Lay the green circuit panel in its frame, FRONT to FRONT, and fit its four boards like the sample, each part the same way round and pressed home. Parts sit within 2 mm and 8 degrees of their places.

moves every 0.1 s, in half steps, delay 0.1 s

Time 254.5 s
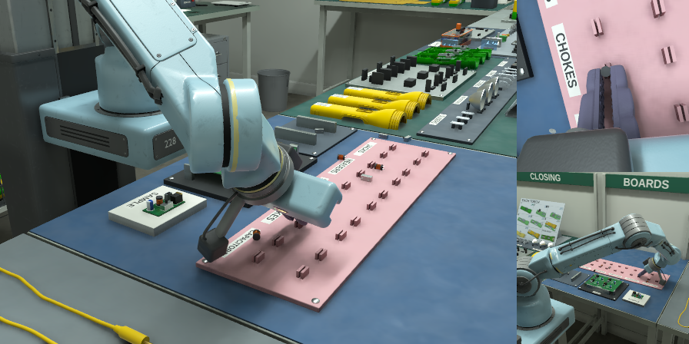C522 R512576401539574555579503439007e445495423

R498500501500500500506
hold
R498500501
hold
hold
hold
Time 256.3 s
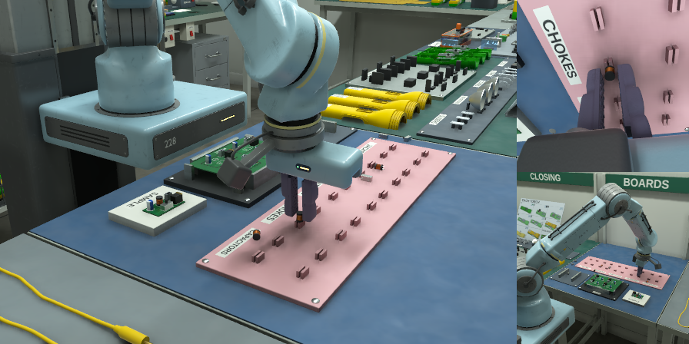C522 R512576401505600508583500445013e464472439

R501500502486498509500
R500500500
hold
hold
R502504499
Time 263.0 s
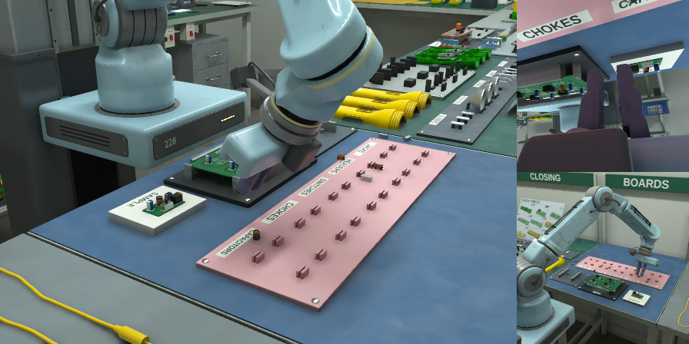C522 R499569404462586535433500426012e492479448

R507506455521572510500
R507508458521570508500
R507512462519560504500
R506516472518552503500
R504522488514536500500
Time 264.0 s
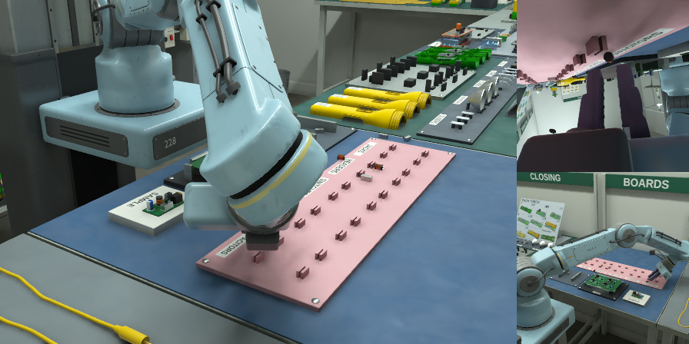C522 R502575391500569573400500500012e481511427

hold
R499506506
R499514510
R499514513
R498512511
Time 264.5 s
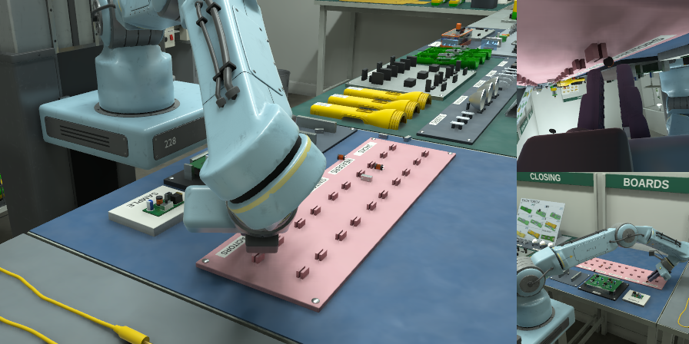C522 R502576392500569573400500500012e481511427

R499506506
R501504502
hold
R500500500
R500500500500500500488
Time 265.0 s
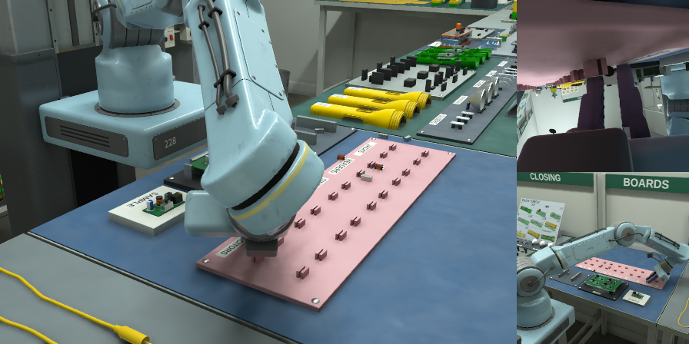C522 R502578393500569573400500500012e482510428

hold
hold
hold
hold
hold
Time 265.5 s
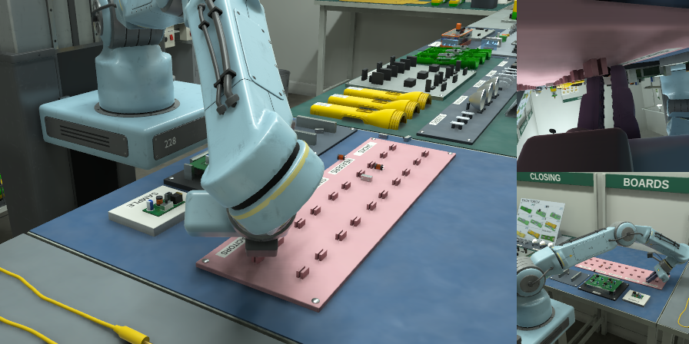C522 R502578393500569573400500500007e482510428

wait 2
R500490500
R500482500497498499500
R501474502488484500500
R505472504480468498500
R509478506469452496500
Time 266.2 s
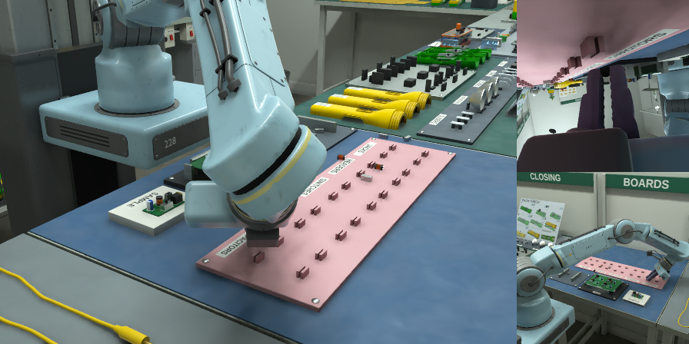C522 R502575393497571570400500496007e483506429

R508488505461444491500
R510492505460438485500
R509496506462438481500
R511498507464436478500
R510498505467438474500
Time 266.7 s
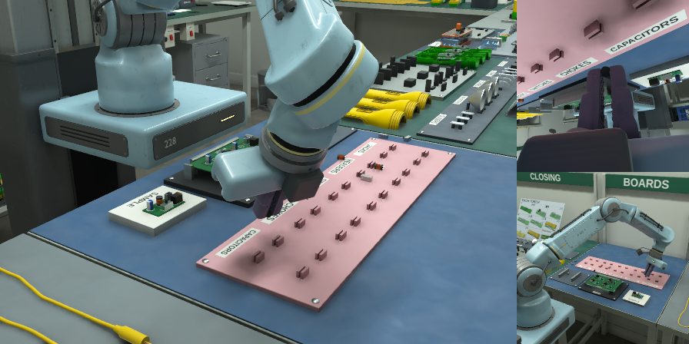C522 R504572395478591536416501446007e491485443

R510500505469436470500
R509500506472436468500
R510498505478436465500
R510498505483436461500
R509498504489434460500
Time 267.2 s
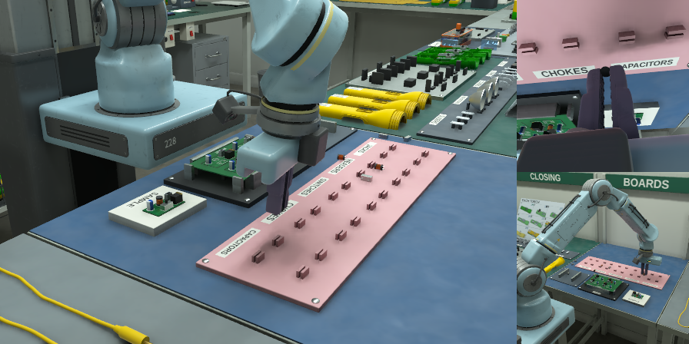C522 R507572397495600502460500408006e483468452

R509500504494434461500
R509500504499434461500
R508498505503434460500
R508498505510434460500
R510500505514432463500
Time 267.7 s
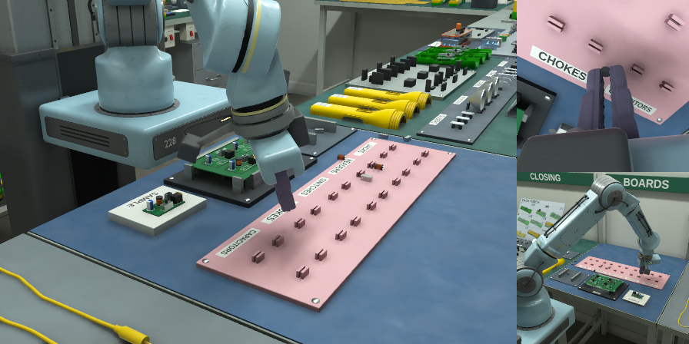C522 R510571399529595506521499402006e458466442

R509502504518434465500
R508502505523436469500
R507504503523442473500
R507508503520450480500
R504516502516464488500
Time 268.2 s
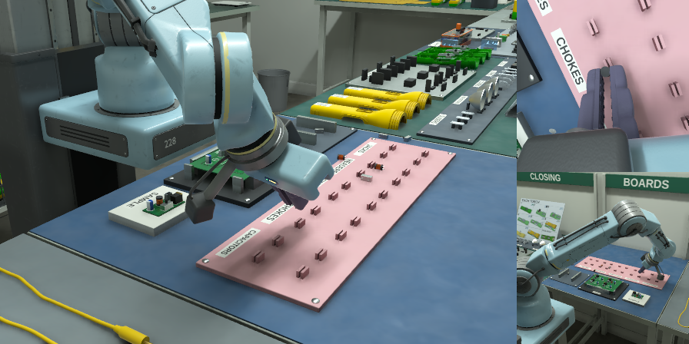C522 R512571400541580543573499431007e443485427

R504522502510480494500
R502516503505492497500
hold
R499500498500500500500
hold
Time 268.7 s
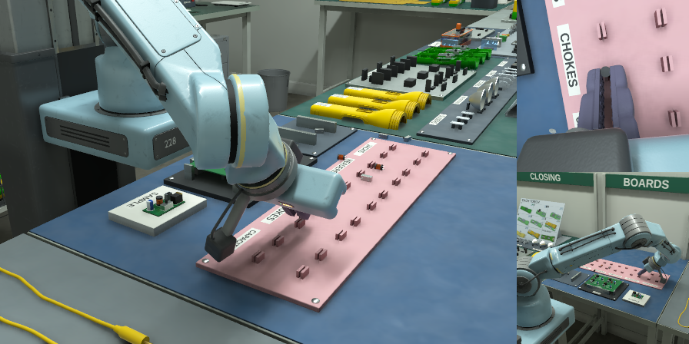C522 R512575401537573557584500446007e445495423

hold
hold
R500502500498498501500
R499504498499498503500
R499504498
R499504498
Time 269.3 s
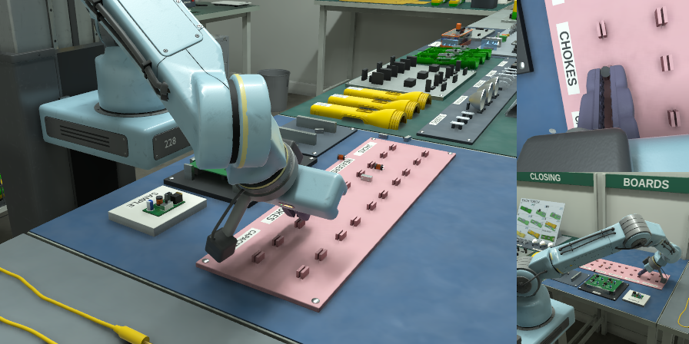C522 R512575401536574557584500446007e446496423

R500504500
R500506500
hold
hold
hold
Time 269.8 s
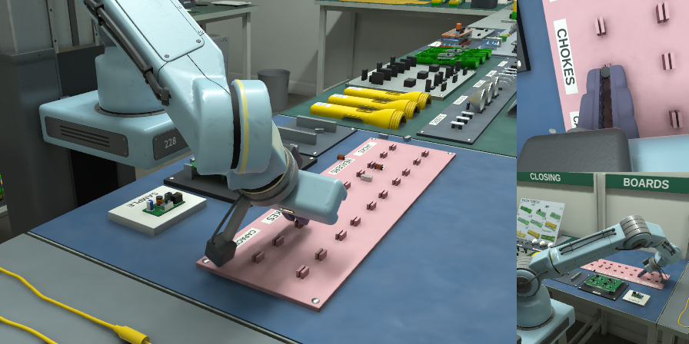C522 R512577401536574557584500446007e446496422

R498500501500500500510
R497500502500500500507
hold
hold
hold
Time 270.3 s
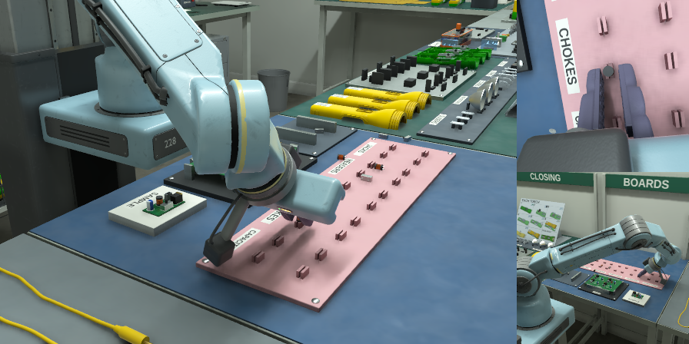C522 R512577401536574557584500446014e445496422

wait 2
R500498500490500506500
R501496502480500513500
R502494503470500519500
R501500502461500525500
R501500502456500528500
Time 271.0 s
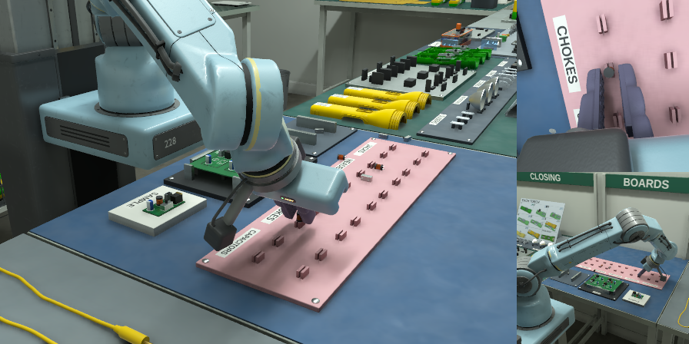C522 R512576401529584546584500446014e448489426

R501500502454500529500
R501498502458500527500
R501498502463500524500
R500500500470500519500
R500500500478500514500
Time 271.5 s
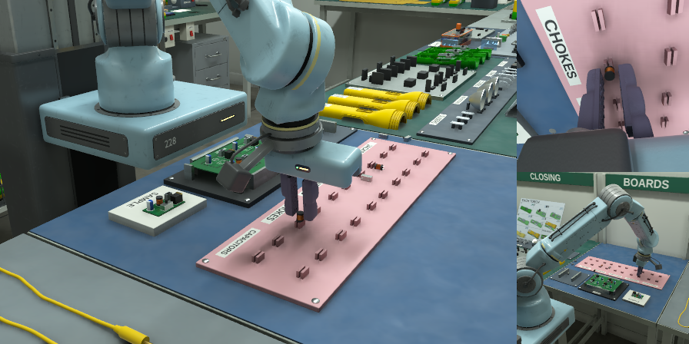C522 R512576401507599510584499446014e463472439

R500500500488500507500
hold
hold
R501504497
R501506497499500503500
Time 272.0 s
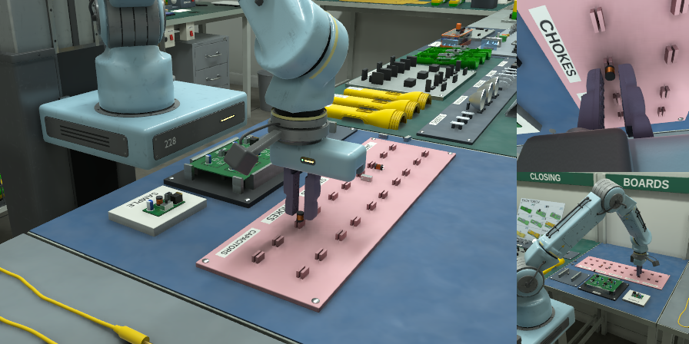C522 R512576402501600499584499446014e469469443

R502506499
R503502501
hold
hold
R500500500500500500486
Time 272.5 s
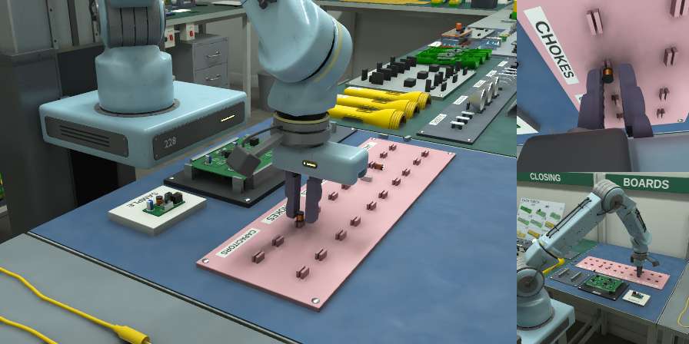C522 R513577401500600499584500446014e470470443

hold
hold
hold
hold
hold
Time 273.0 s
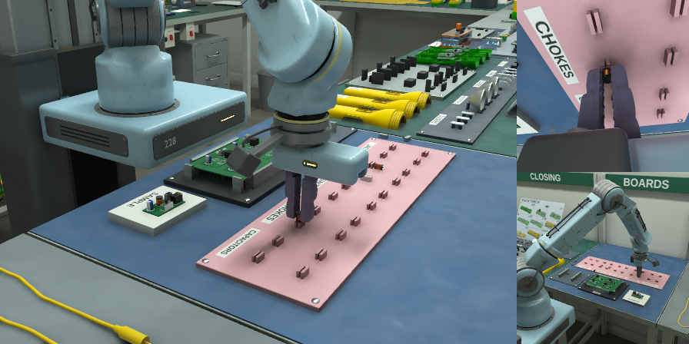C522 R513577401500600499584500446007e470470443

hold
hold
R500492500
R499482503
R495472522
R491468549
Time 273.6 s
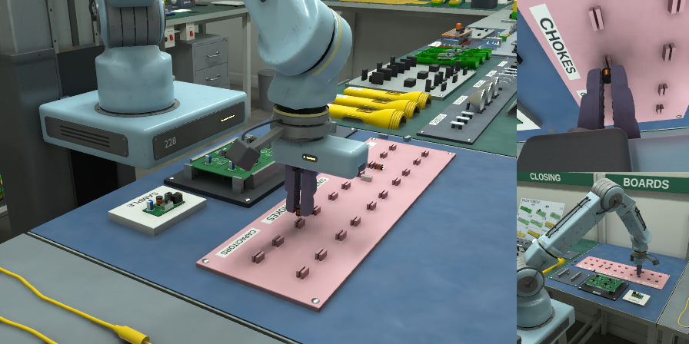C522 R512574402500600499584500446007e469469443

R485474578
R481484597
R479492608
R479494608
R479496605
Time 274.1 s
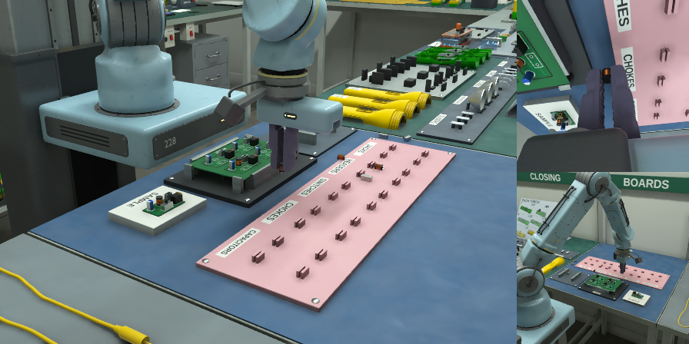C522 R508569426500600499584499446007e467456456

R480496603
R482500594
R486504575
R490514551
R494520528
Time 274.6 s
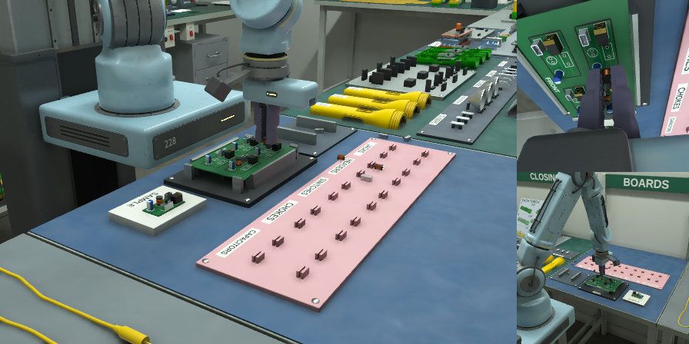C522 R503570450500600499584500446007e469447469

R498514511
hold
R500500500
hold
hold
hold
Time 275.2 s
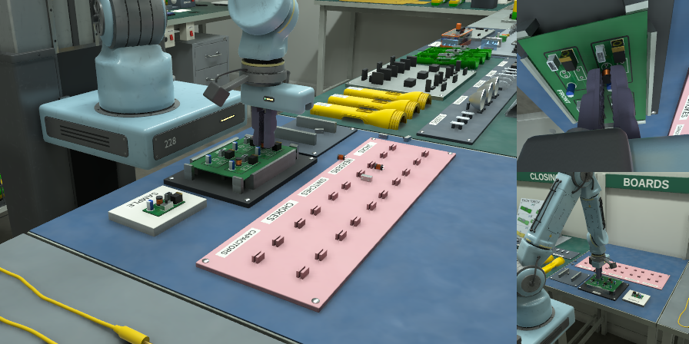C522 R502572452500600499584500446007e471448469

R500502500
R500504500
R498504501500498500500
R498504501
R500506500
R500508500
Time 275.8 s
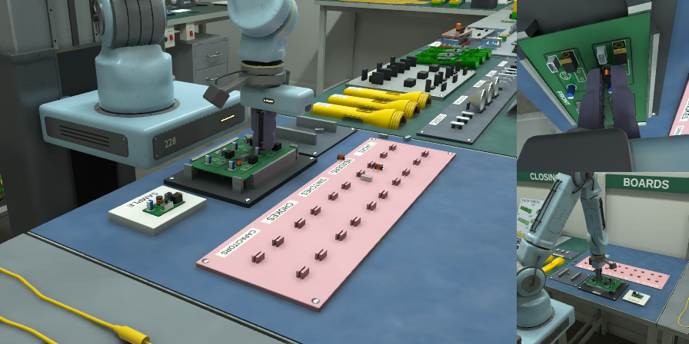C522 R502573452500600499584500447007e471448469

R500510500
R500500500
hold
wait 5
R502500499500502500500
R502500499498502501500
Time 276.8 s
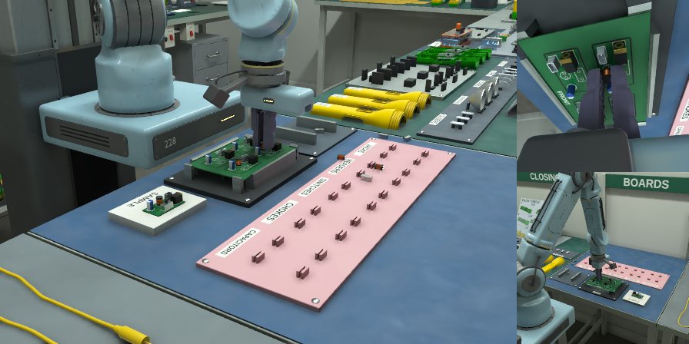C522 R502573452500600499585500447007e471448469

R502502499
R500504500
R500506500
R500506500
R500506500
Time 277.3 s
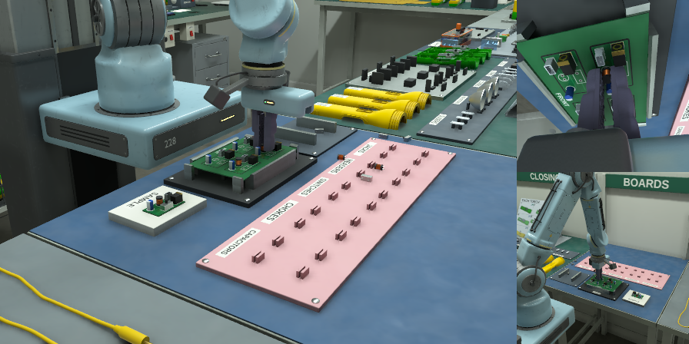C522 R502573452499600498584500446007e472448469

R500506500
hold
hold
R500500500
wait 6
R498500501500500500510
R498500501500500500505
hold
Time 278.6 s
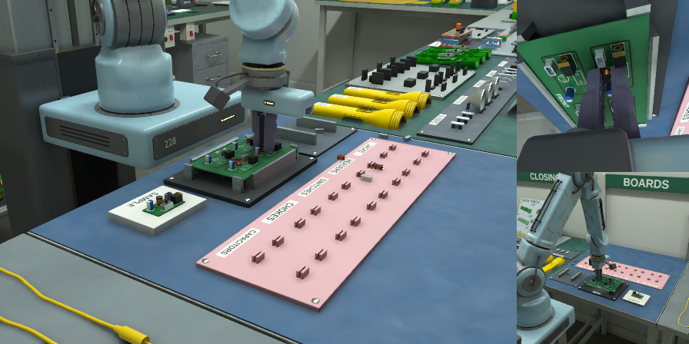C522 R502574452499600498584500446009e473448469

hold
hold
hold
R498490501
R501480502500502500500
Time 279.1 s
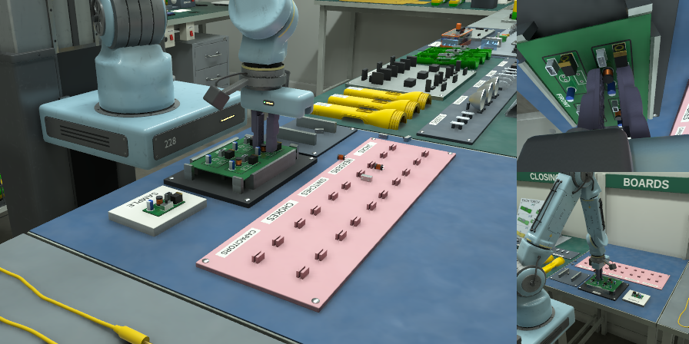C522 R502573452499600498584500446012e473448469

R509474504500518500500
R520472506500538500500
R532480510502558499500
R541492512502570499500
R547500511500574500500
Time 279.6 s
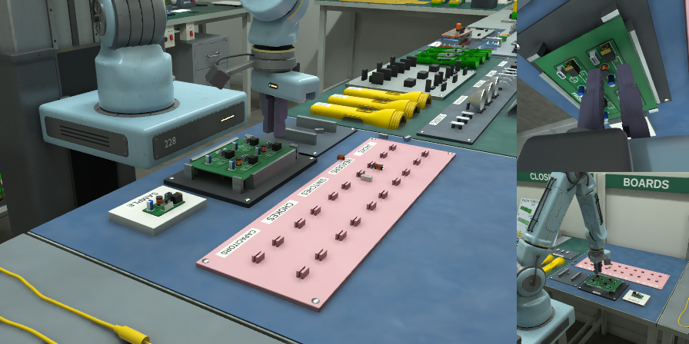C522 R507567454500600500562500421012e472445474

R546502513501576497500
R548504512500576493500
R548504512500574486500
R548504512500564474500
R544504510497552462500
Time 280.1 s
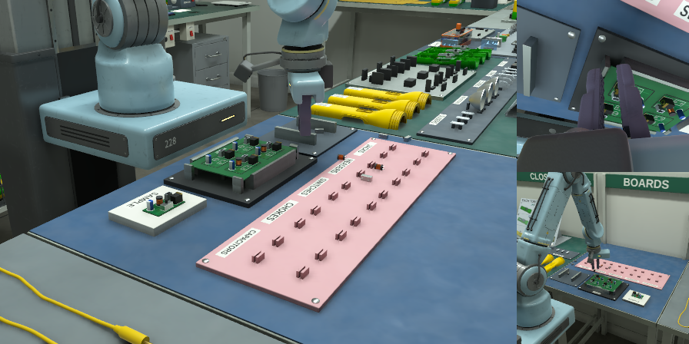C522 R520568458508600499497499400012e481447479

R538506507493536455500
R530506507490520454500
R525508506488512458500
R524514504487510461500
R523524502491506470500
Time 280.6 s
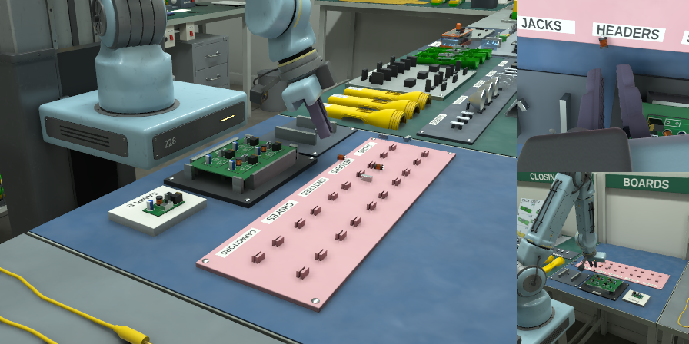C522 R529570460544589486471500404012e476448471

R518528498495504482500
R510520501
R503508501
hold
hold
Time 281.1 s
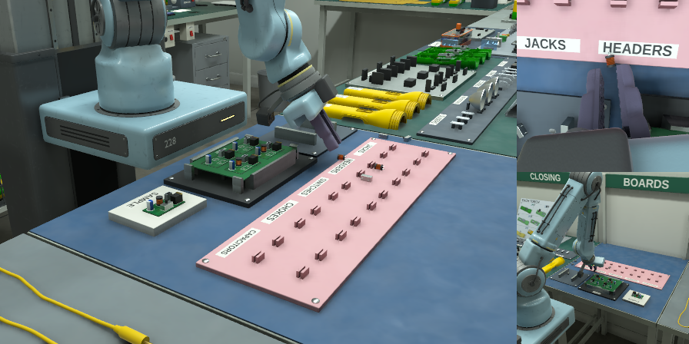C522 R532575460554582482468500405012e478456462

R503508498
R507516496500498500500
R508520495
R507516496
R505508497
R502502499
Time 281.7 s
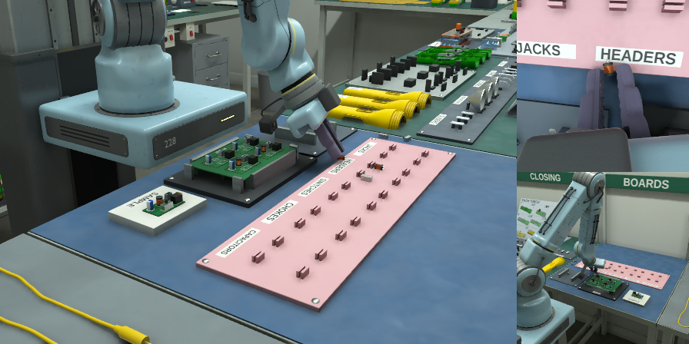C522 R534578459554582483469500405012e481459459

hold
R500500500498500501488
hold
R500500500500500500500
hold
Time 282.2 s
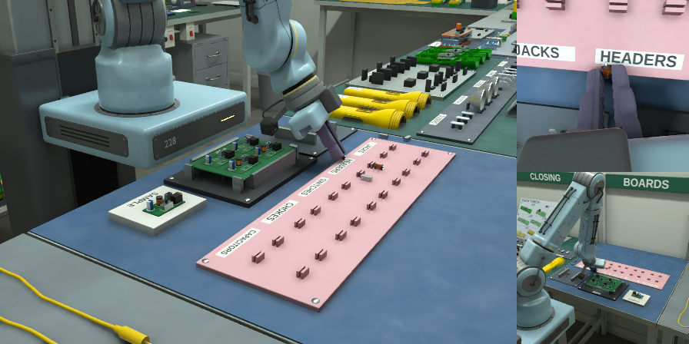C522 R534579459554583482469500405008e481459460

R500500500
hold
hold
hold
R500492500
R499482498501498502500
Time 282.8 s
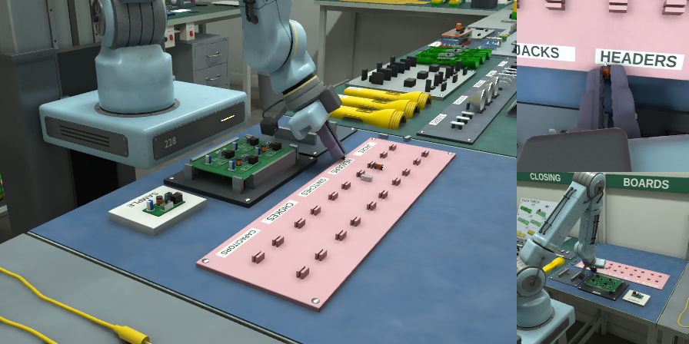C522 R534578458554583482469500405007e481459460

R500474493503490512500
R500474486505480523500
R499480479508472531500
R497486476507468538500
R496494474505466542500
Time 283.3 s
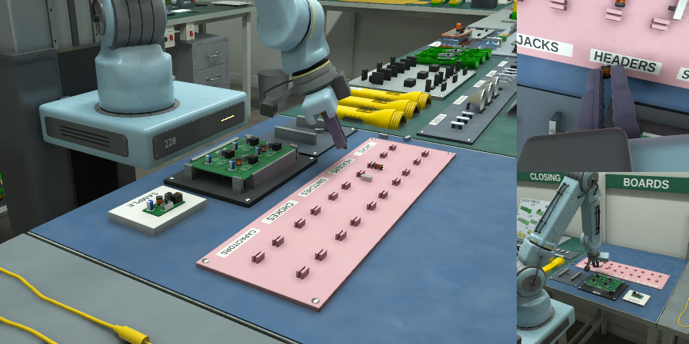C522 R534573455540592494485500401007e478453465

R497494473503462546500
R497496469499460550500
R497498469494458551500
R495500470490458551500
R495500470486460549500
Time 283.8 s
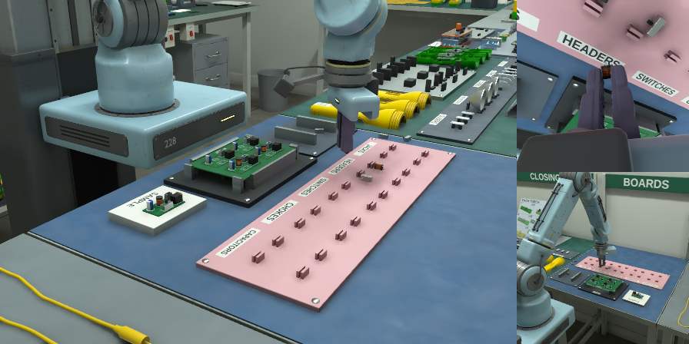C522 R533571447498600498522499402007e489455472

R496500472482460547500
R495500470479458546500
R497500469477458545500
R498500471473460543500
R496502472468460539500
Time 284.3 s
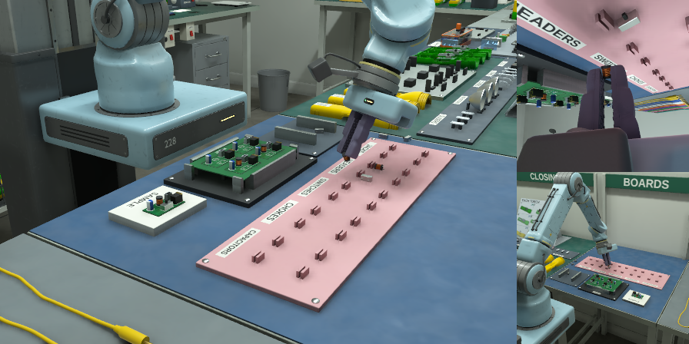C522 R532571438461588472558499418007e505464481

R496504472466460536500
R496504474468462532500
R496506479472466527500
R498512485478476518500
R496520490485486510500
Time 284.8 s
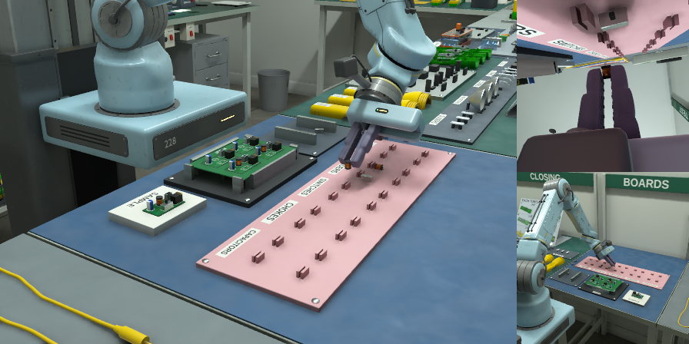C522 R532571431455562435582499442007e519473495

R498518494492492505500
R499510498497496502500
hold
hold
hold
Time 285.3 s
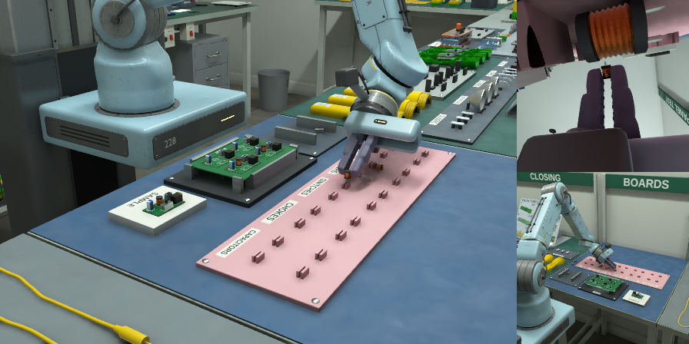C522 R532574430457556429585499447007e523477498

R498504501500496500500
R498508501501488502500
R498508501501486502500
R500504500
R500502500
